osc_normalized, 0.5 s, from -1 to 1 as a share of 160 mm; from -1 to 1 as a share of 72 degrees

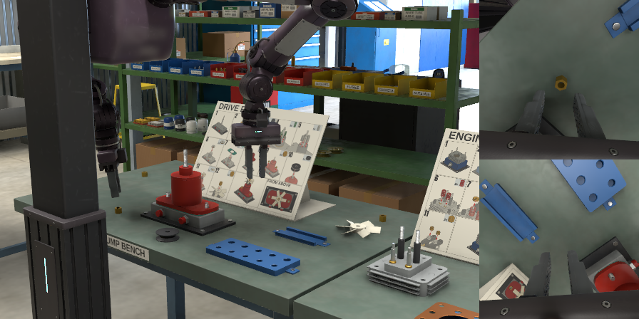R 285 -220 163, 0 0 -100, -83 56 0, 20. L 173 192 65, 9 -9 -99, 69 72 -1, 35. Base. Camera -908 -1270 574, 71 66 -23, 68 -74 -1

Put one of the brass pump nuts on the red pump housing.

[0.000, 0.000, 0.000, 0.000, 0.000, 0.000, 0.64, 0.023, 0.004, -0.019, 0.061, 0.055, -0.064, 0.37, 0.000, 0.000, 0.000]
